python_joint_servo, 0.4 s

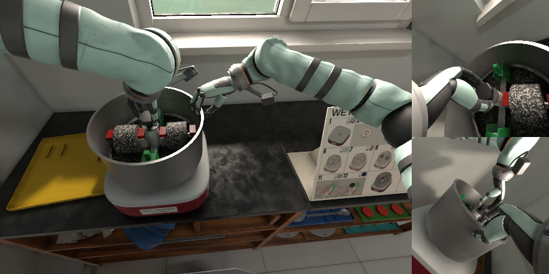R joints 82 53 -60 90 150 -65 -38, 504 -30 253, -4 37 -93, -11 92 38, 0, tips 13 32 104, 18 44 105, 2 44 105. L joints 132 47 -109 110 121 -100 159, 489 101 267, 0 -2 -100, -72 -69 2, 38, tips 13 -15 105, 17 -66 105, 3 -65 105. Torso joints 223. Base. Camera 156 -9 563, 66 -6 -75, -8 -100 1
right.servo_j([1.426, 0.925, -1.051, 1.567, 2.616, -1.138, -0.671])
right.gripper.move(0.000)
right.move_thumb(0.013, 0.032, 0.104)
right.move_index(0.018, 0.044, 0.105)
right.move_middle(0.002, 0.044, 0.105)
left.servo_j([2.312, 0.815, -1.897, 1.928, 2.108, -1.741, 2.774])
left.gripper.move(0.038)
left.move_thumb(0.013, -0.015, 0.105)
left.move_index(0.017, -0.066, 0.105)
left.move_middle(0.003, -0.065, 0.105)
torso.move(0.223)
base.move(0.000, 0.000, 0.000)

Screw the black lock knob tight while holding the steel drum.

right.servo_j([1.429, 0.928, -1.050, 1.569, 2.617, -1.138, -0.669])
right.move_thumb(0.014, 0.045, 0.099)
right.move_index(0.017, 0.037, 0.102)
right.move_middle(0.003, 0.037, 0.101)
left.servo_j([1.969, 1.149, -1.541, 2.110, 1.674, -1.347, 1.712])
left.gripper.move(0.022)
left.move_thumb(0.013, -0.031, 0.102)
left.move_index(0.017, -0.053, 0.103)
left.move_middle(0.003, -0.058, 0.104)
